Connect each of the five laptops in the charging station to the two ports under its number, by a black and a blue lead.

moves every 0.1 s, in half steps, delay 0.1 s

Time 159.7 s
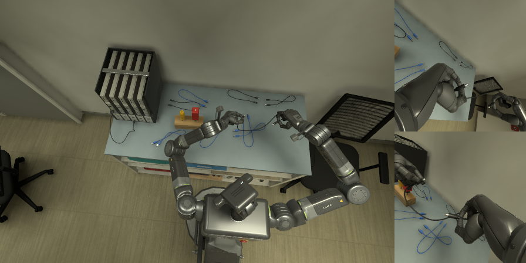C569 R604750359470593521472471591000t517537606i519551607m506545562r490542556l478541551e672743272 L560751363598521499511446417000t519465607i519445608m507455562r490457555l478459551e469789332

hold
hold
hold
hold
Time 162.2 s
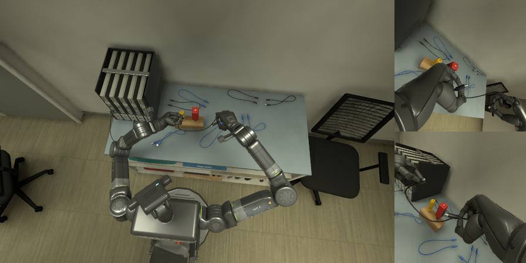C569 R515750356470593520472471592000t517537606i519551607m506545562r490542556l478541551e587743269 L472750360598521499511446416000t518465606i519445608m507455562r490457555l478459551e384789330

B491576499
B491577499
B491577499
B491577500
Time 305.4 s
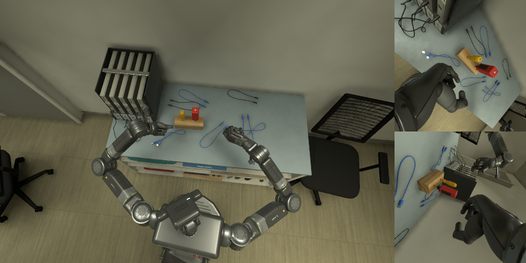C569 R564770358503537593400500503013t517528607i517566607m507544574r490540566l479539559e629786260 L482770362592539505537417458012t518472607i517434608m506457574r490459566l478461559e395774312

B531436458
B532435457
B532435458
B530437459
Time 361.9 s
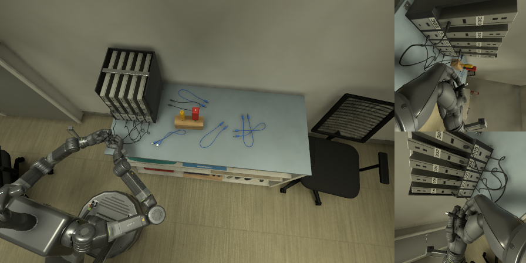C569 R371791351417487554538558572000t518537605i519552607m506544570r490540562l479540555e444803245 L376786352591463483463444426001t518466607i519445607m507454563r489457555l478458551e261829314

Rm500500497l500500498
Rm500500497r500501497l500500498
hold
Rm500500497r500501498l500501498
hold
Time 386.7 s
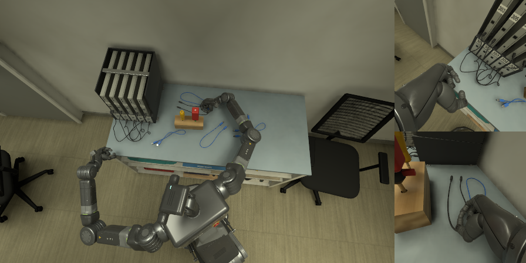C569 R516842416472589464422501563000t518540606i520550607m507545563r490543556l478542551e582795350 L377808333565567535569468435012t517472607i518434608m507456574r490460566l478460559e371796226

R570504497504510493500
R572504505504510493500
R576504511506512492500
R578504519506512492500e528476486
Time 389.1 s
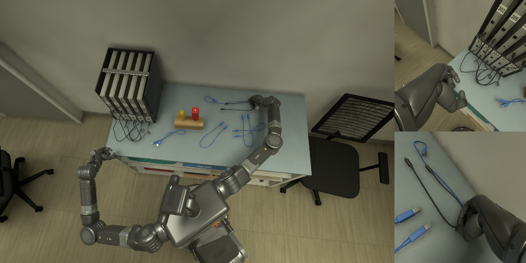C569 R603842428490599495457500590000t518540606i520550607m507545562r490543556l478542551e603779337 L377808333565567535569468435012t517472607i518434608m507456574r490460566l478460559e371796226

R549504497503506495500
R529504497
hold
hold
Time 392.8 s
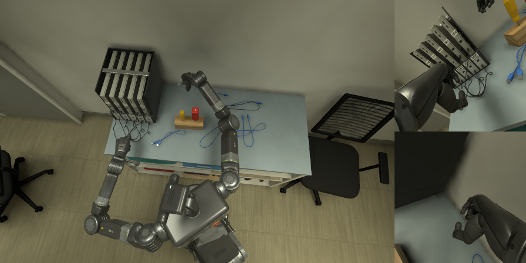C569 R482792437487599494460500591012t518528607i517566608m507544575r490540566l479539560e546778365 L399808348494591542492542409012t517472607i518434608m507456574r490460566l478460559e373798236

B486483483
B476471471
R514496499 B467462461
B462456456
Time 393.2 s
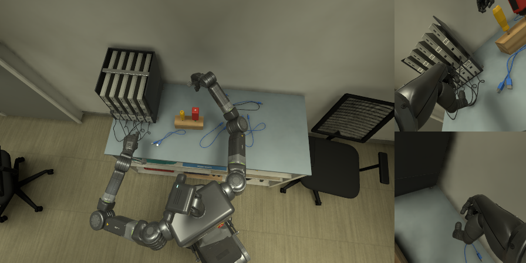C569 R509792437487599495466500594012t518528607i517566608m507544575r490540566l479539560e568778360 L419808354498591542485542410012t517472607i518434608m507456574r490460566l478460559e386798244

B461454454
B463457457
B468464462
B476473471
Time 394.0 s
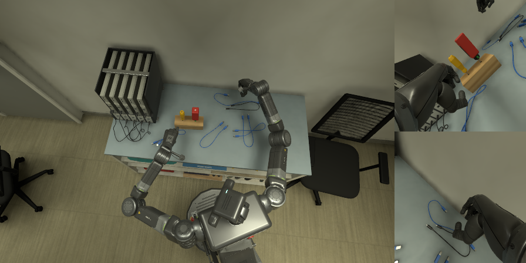C569 R566793429486599497481500598012t518528607i517566608m507544575r490540566l479539560e613778344 L465808361504591542472541413012t517472607i518434608m507456574r490460566l478460559e416798256

hold
hold
hold
hold
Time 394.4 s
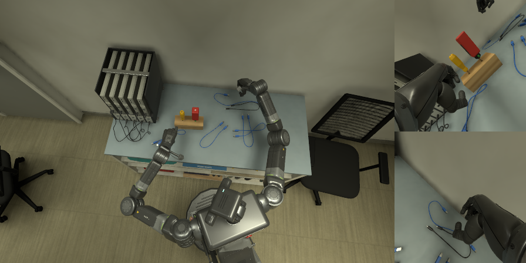C569 R567792428486599497481500598012t518528607i517566608m507544575r490540566l479539560e613778344 L466807360504591542471542414012t517472607i518434608m507456574r490460566l478460559e416798257

hold
hold
hold
hold
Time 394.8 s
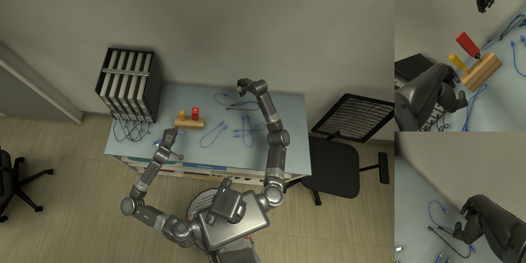C569 R567792429486599497481500598012t518528607i517566608m507544575r490540566l479539560e613778344 L466808361504591542472542414012t517472607i518434608m507456574r490460566l478460559e416798257

R502518496
R501546498
R503584499
R503606499
R505620498
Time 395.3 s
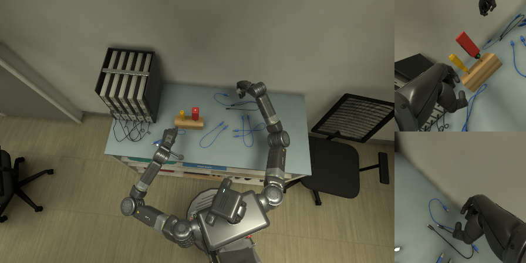C569 R567803429486599497481500598012t518528607i517566608m507544575r490540566l479539560e615786342 L466808360504591542472542414012t517472607i518434608m507456574r490460566l478460559e416798257

R505618498
R505596498
R504568497502502501500
R501534498
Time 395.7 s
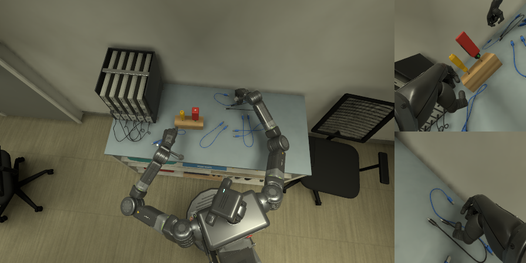C569 R568825429486599497481500598012t518528607i517566608m507544575r490540566l479539560e617795339 L466808361504591542472542414012t517472607i518434608m507456574r490460566l478460559e416798257

R499512497
hold
hold
R491514495
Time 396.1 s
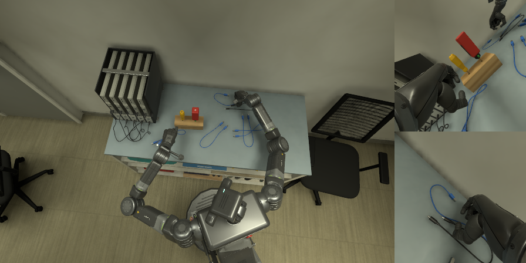C569 R568827429486599498482500598012t518528607i517566608m507544575r490540566l479539560e617796338 L466808360504591542472542414012t517472607i518434608m507456574r490460566l478460559e416798257

R485530494
R480544491
R481542492e493514496
R484540492
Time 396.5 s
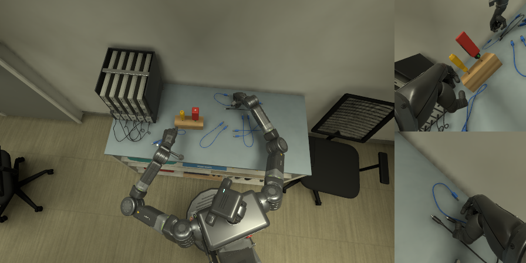C569 R565835428486599497482500598012t518528607i517566608m507544575r490540566l479539560e616799338 L466808361504591542472542414012t517472607i518434608m507456574r490460566l478460559e416798257

R489530494
R493524496
R495520497
hold
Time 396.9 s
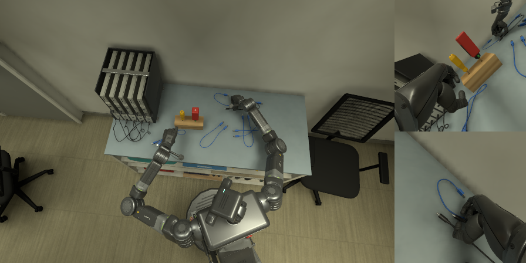C569 R563840427486599497482500598012t518528607i517566608m507544575r490540566l479539560e615801337 L466808360504591542472542414012t517472607i518434608m507456574r490460566l478460559e416798257

R499502497
hold
Rt499500500
hold
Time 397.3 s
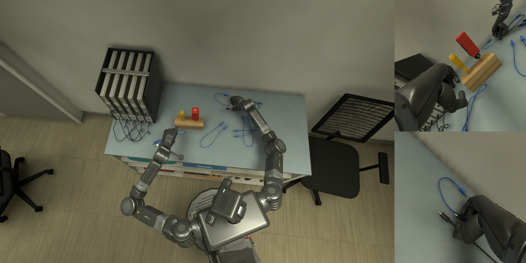C569 R563841427486599498482500598012t518528607i517566608m507544575r490540566l479539560e615801337 L466808360504591542472542414012t517472607i518434608m507456574r490460566l478460559e416798257

Rt499500499
hold
hold
R501500498t500504500i500496500 Lt499504500i499496500
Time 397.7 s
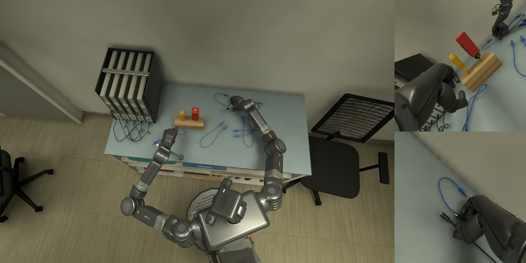C569 R563841427486599498482500598012t517528606i517566608m507544575r490540566l479539560e615801337 L466808360504591542472542414012t517472607i518434608m507456574r490460566l478460559e416798257

R501502498i501495500
R501504498i501495500
R499504497t501503500i501495500
R499504497i500495500
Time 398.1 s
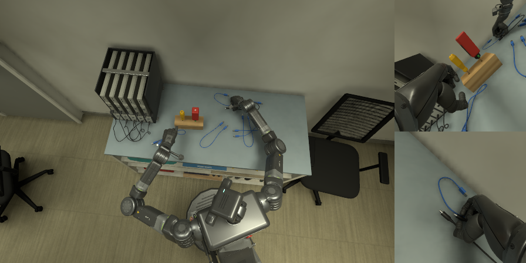C569 R563841427486599498482500598006t517532606i518561608m507544575r490540566l479539560e615801337 L466808360504591542472542414018t517476607i517430608m507456574r490460566l478460559e416798257

R499506497i500495500
Rt500503500i500495500
R499508497i501495500
Rt500499500i500498500
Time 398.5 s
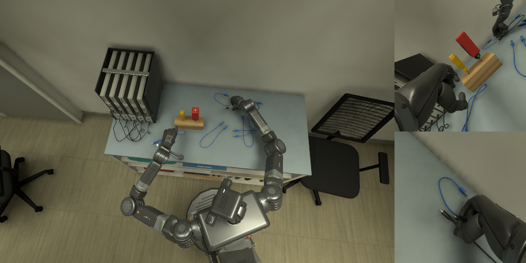C569 R563841427486599498482499598002t518533606i519557608m507544575r490540566l479539560e615801337 L466808360504591542472542414018t517476607i517430608m507456574r490460566l478460559e416798257

Rt500503499i500497498m500500499l500500499
Rt501508497i502492496m500500497r500500497l500500498
R500504496t501513495i502488494l501500497
R500492496t501512495m500500497r500500497
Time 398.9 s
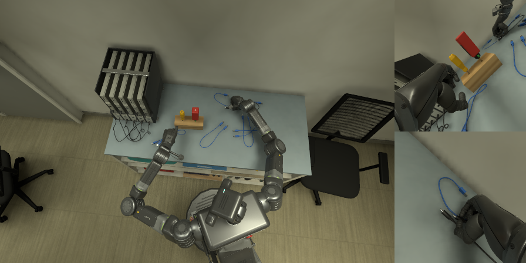C569 R563842427486599498482499598000t518534605i520556607m507544573r490540565l479539559e615801337 L466808360504591542472542414018t517476607i517430608m507456574r490460566l478460559e416798257

R499476497i501488493m500500497r500500497l501500497
R493448496502502501500t501512494m500500497
R487420495502502505500t502513494m500500497r500500497l500500497
R473396488502504513500m500500497r500500497
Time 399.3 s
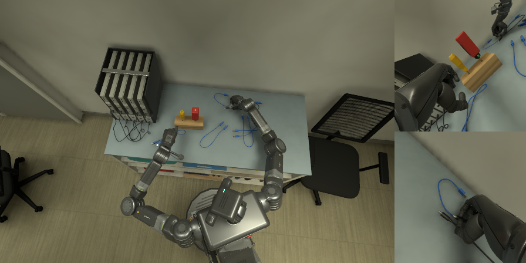C569 R562836427485599498482499598000t517535606i519554608m507544569r491540561l480539555e616799338 L466808361504591542472541414018t517476607i517430608m507456574r490460566l478460559e416798257

R460382485504504518500m500500497l500500498
R452374483505504521500m500500497r499501497l500501498e495468513
R452374483507504522500e492466516
R452374483507504522500m500500497e487464516
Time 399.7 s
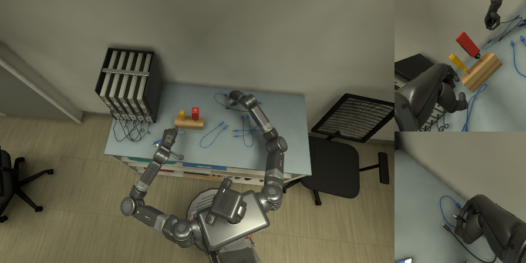C569 R554811425472596502486494599000t518535606i519555608m507544565r490541558l479540552e615793340 L466808360504591542472542414018t517476607i517430608m507456574r490460566l478460559e416798257

R452374483506506523500m500501498r500501499l500501499
R452374483504506522500
R457376484504506522500
R460374485507504522500r500501499l500501499
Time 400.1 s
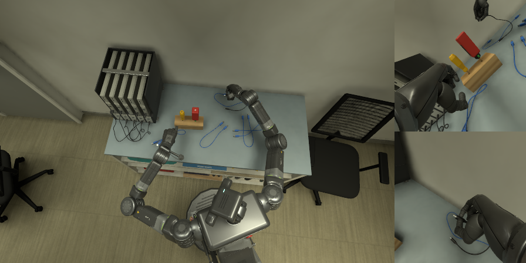C569 R545791422460592506490490599000t518536606i519555608m507545563r490541557l478541552e611787343 L466808360504591542472542414018t517476607i517430608m507456574r490460566l478460559e416798257

R466374487507504522500
R473374488506504523500
R481374490505506525500
R489374494506506526500e484450509
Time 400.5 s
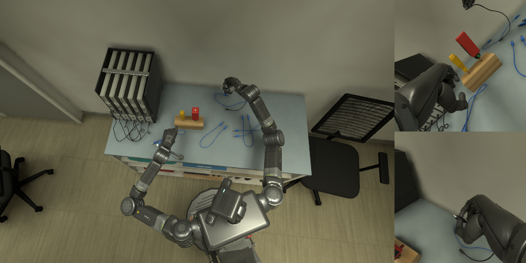C569 R538764420446583511496484599000t518536606i519555608m507545563r490542556l478542551e606779346 L466808360504591542472542414018t517476607i517430608m507456574r490460566l478460559e416798257

R497376496507506524500
R504378497507506524500
R505380496506506523500
R504390497504504518500
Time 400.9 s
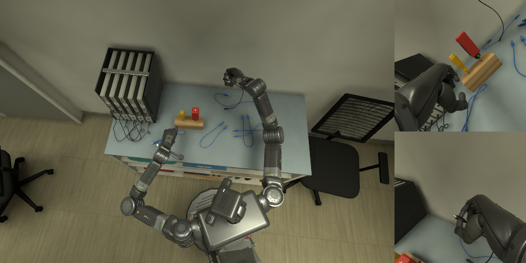C569 R537743420435574516502480598000t518536606i519555608m507545563r490542556l478542551e603769347 L466808360504591542472542414018t517476607i517430608m507456574r490460566l478460559e416798257

R504400497503502511500
R501410498503502506500
R502416496
R501418498
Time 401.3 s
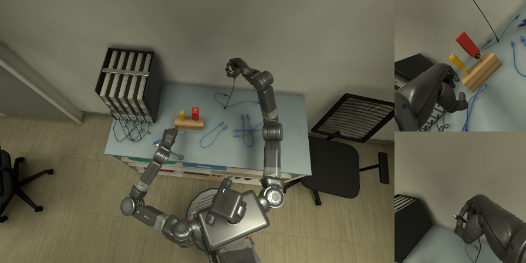C569 R538725421430569519505479598000t518536606i519555608m507545563r490542556l478542551e598757347 L466808360504591542472542414018t517476607i517430608m507456574r490460566l478460559e416798257

R500420496
R499428486
R496440473
R496462457
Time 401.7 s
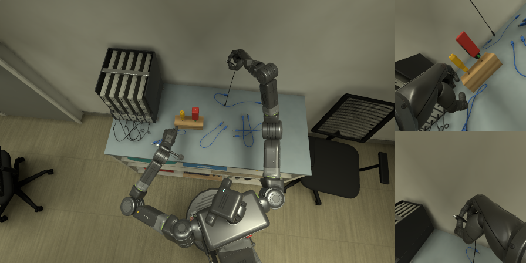C569 R537710419430569519505479598000t518536606i519555608m507545563r490542556l478542551e594745344 L466808360504591542472542414018t517476607i517430608m507456574r490460566l478460559e416798257

R493484446
R494498440e520520506
R493500437e520522504
R492496426e519516503
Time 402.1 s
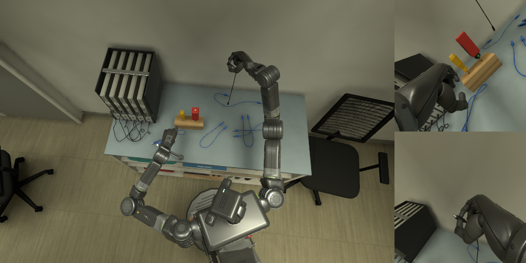C569 R536707410430569519506478597000t518536606i519555608m507545563r490542556l478542551e597748345 L466808360504591542472542414018t517476607i517430608m507456574r490460566l478460559e416798257

R489498415e512516504
R487496409e512512502
R486496411
R490500422
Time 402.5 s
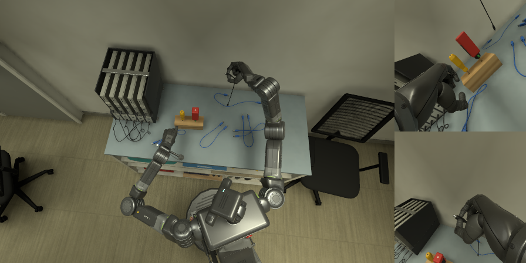C569 R533707392430569520506478597000t518536606i519555608m507545563r490542556l478542551e599750345 L466808360504591542472542414018t517476607i517430608m507456574r490460566l478460559e416799257

R490498429
R493498437
R494498440
R494496452
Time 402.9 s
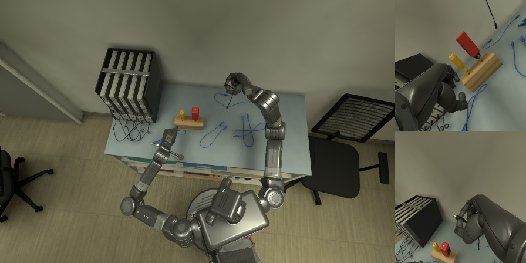C569 R532707381430569520506478597000t518536606i519555608m507545563r490542556l478542551e599750345 L466808360504591542472542414018t517476607i517430608m507456574r490460566l478460559e416799257

R495498463
R498498478
hold
hold
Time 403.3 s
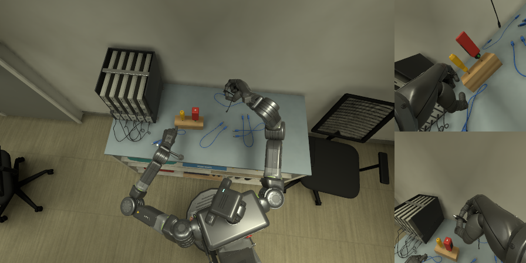C569 R531707375430569519506478597000t518536606i519555608m507545563r490542556l478542551e599750345 L466808360504591542472542414018t517476607i517430608m507456574r490460566l478460559e416799257

hold
hold
hold
hold
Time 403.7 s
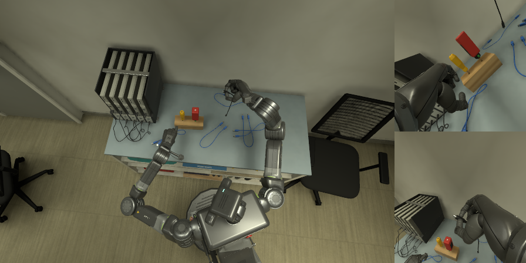C569 R531707375430569519505479598000t518536606i519555608m507545563r490542556l478542551e599750345 L466808360504591542472542414018t517476607i517430608m507456574r490460566l478460559e416799257

hold
hold
L503498499
L514498503503504504500
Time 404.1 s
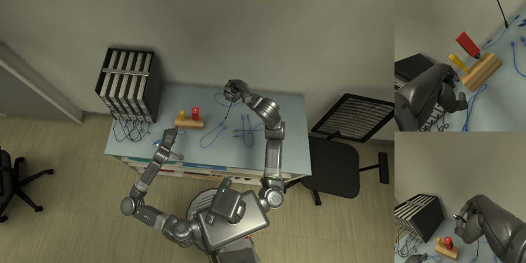C569 R531707375430569519505479598000t518536606i519555608m507545563r490542556l478542551e599750345 L466808360504591542472542414018t517476607i517430608m507456574r490460566l478460559e416799257

L539496512505512512500
L573494521510522524500e525496550
L608488528515530535500e538490573
L638484531521538545500e550486588
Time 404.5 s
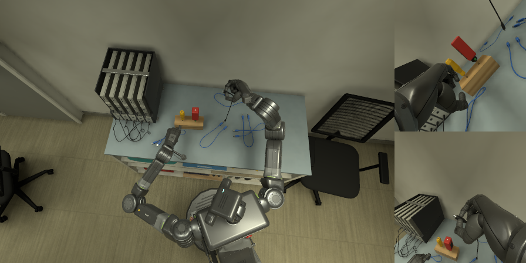C569 R531707375430569519505478598000t518536606i519555608m507545563r490542556l478542551e599750345 L478807364498588547456541421018t517476607i517430608m507456574r490460566l478460559e420798265

L663478526528546554500e564482600
L678472518534550559500e574474603
L688468505541552563500e584464602
L683466493543550564500e587458592
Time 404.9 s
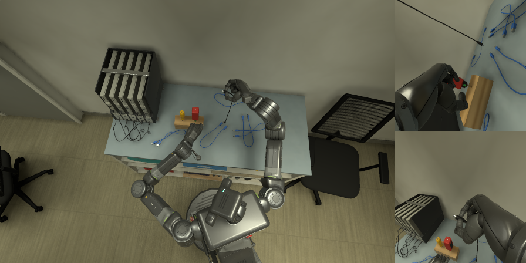C569 R531708375430569519506479598000t518536606i519555608m507545563r490542556l478542551e599750345 L510802369484572567420531448018t517476607i517430608m507456574r490460566l478460559e433793285

R500496496 L673468481543548559500e589454579
L652472475541542554500e581456564
L620480471535534544500e568462547
L587484474528526533500
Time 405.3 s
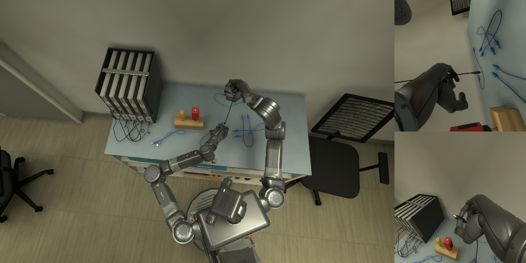C569 R531707375430569519506479598000t518536606i519555608m507545563r490542556l478542551e599750345 L537796367484548586403510476018t517476607i517430608m507456574r490460566l478460559e449785298

L550490483516516520500
L520494492507508508500
hold
hold
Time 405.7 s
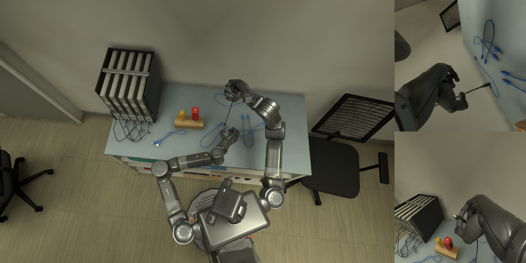C569 R531707375430569519505479598000t518536606i519555608m507545563r490542556l478542551e599750345 L547795365487537592401499487018t517476607i517430608m507456574r490460566l478460559e453782301

hold
hold
hold
hold
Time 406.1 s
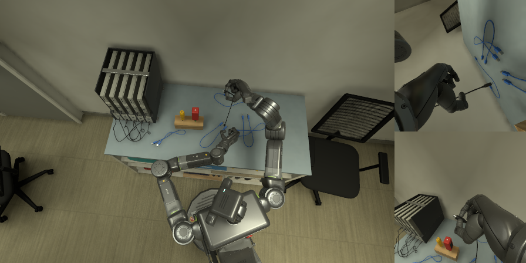C569 R531707375430569519505479598000t518536606i519555608m507545563r490542556l478542551e599750345 L547795365488537592401500487018t517476607i517430608m507456574r490460566l478460559e453782300

L496496495
hold
hold
L499498497
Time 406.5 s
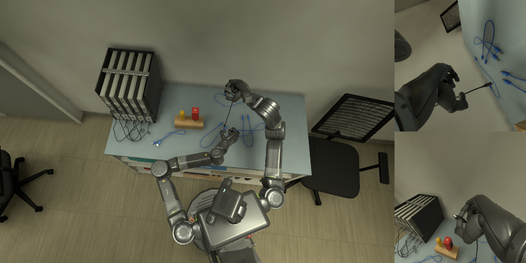C569 R531707375430569519506479598000t518536606i519555608m507545563r490542556l478542551e599750345 L546794365488537592401500487018t517476607i517430608m507456574r490460566l478460559e453782300

hold
hold
hold
hold
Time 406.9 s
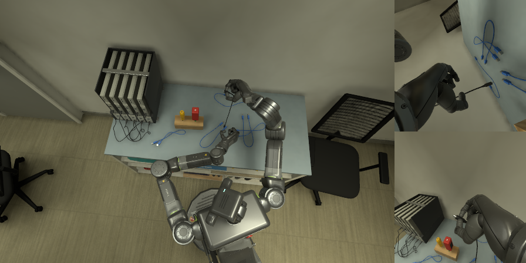C569 R531707375430569519506479598000t518536606i519555608m507545563r490542556l478542551e599750345 L546795365488537592401500487018t517476607i517430608m507456574r490460566l478460559e453782300

hold
hold
hold
hold
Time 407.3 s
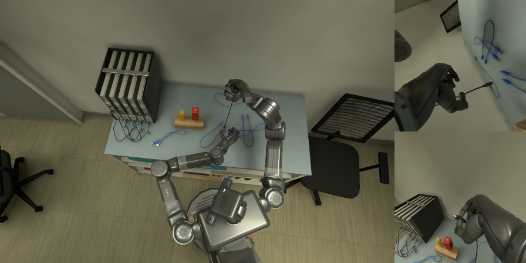C569 R531707375430569519506479598000t518536606i519555608m507545563r490542556l478542551e599750345 L546795365488537592401500487018t517476607i517430608m507456574r490460566l478460559e453782300

hold
hold
hold
hold
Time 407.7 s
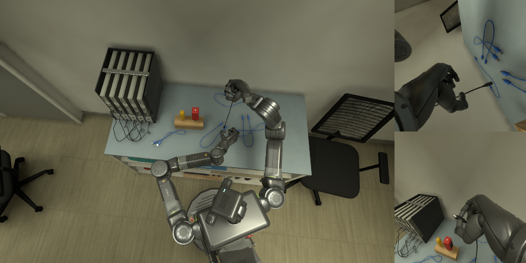C569 R531707375430569519506479598000t518536606i519555608m507545563r490542556l478542551e599750345 L546795365488537592401500487018t517476607i517430608m507456574r490460566l478460559e453782300

hold
L495516509503506499500
L491536520503512499500
L487560534504518500500
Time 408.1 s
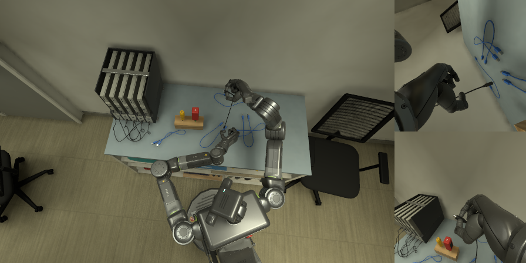C569 R531707375430569519506479598000t518536606i519555608m507545563r490542556l478542551e599750345 L546798367491536593401500490018t517476607i517430608m507456574r490460566l478460559e452784299

L485570540504520502500
L486568538504520502500
L489550528503516499500
L494528515
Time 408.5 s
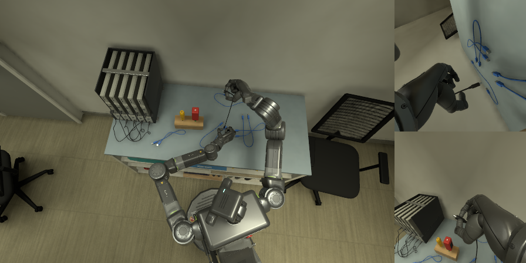C569 R531707375430569519505479598000t518536606i519555608m507545563r490542556l478542551e599750345 L544810374502534594400499502018t517476607i517430608m507456574r490460566l478460559e449789297

L495510504500504500500
hold
hold
L499498497
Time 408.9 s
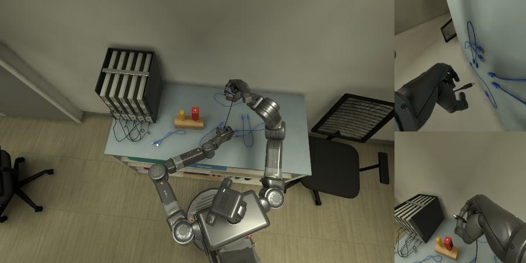C569 R531707375430569519506479598000t518536606i519555608m507545563r490542556l478542551e599750345 L544812375504534594400499504018t517476607i517430608m507456574r490460566l478460559e448789296

L500498504
L500498516
L503498524498500499500
L502498526
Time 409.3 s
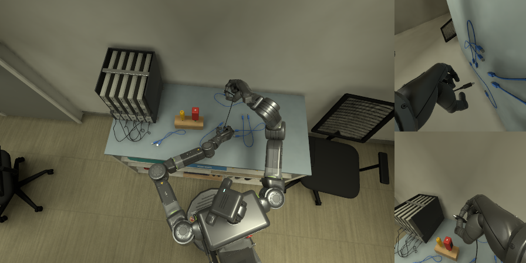C569 R531707375430569519506479598000t518536606i519555608m507545563r490542556l478542551e599750345 L544812377504535594400499504018t517476607i517430608m507456574r490460566l478460559e450788297

L501498519
L500498509
hold
hold
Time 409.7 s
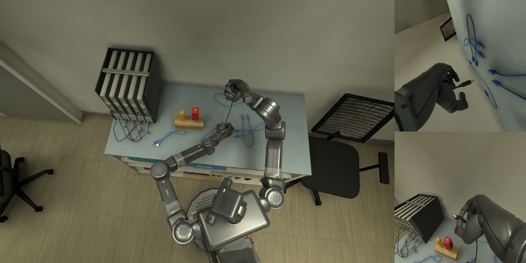C569 R531707375430569519506479598000t518536606i519555608m507545563r490542556l478542551e599750345 L544812381504535593400500504018t517476607i517430608m507456574r490460566l478460559e451787298

hold
hold
L498498499t501497500i501503500
Lt501495500i501505500
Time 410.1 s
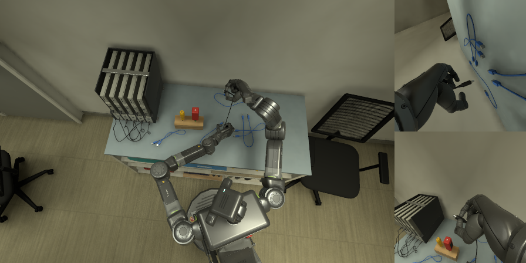C569 R531707375430569519505479598000t518536606i519555608m507545563r490542556l478542551e599750345 L544812381504535593400500504018t517476607i517430608m507456574r490460566l478460559e451787298

hold
Li500505500
Lt500498500i500505500
Li500505500
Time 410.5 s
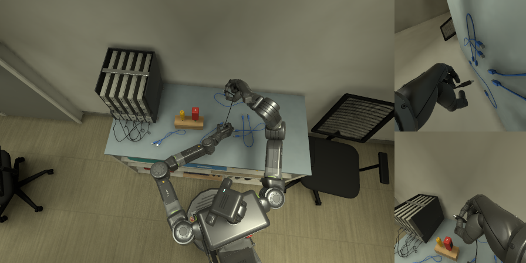C569 R531707375430569519505479598000t518536606i519555608m507545563r490542556l478542551e599750345 L544812381504535593400500504009t517471607i518437608m507456574r490460566l478460559e451787298

Lt500498500i501505500
Lt500497500i501505500
Lt500496500i501505500
Lt500496500i500505500
